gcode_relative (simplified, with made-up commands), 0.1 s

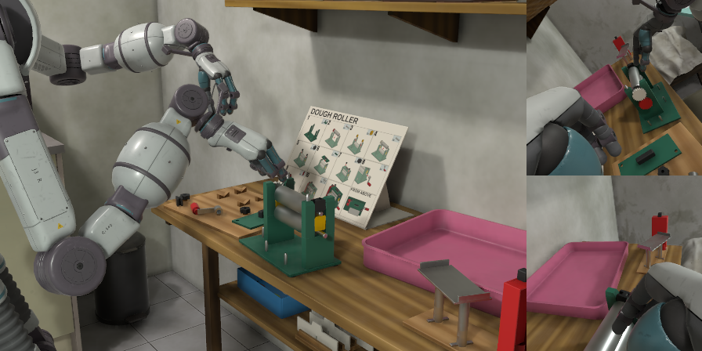R 624 -212 1012, 57 22 -79, 33 -94 -2, 27, tips 21 25 153, 22 91 155, 8 54 92. L 633 204 1097, 5 -12 -99, -33 93 -13, 43, tips 21 -26 153, 30 -90 154, 6 -90 154. Camera 60 -1564 1433, 36 89 -28, 93 -38 -1

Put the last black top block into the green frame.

T1 G91 G1 X-7.7 Y20.9 Z-1.1 A-0.2 B0.0 C3.0 S27.6
T2 G91 G1 X0.0 Y0.1 Z0.0 A0.0 B0.0 C0.0 S42.8
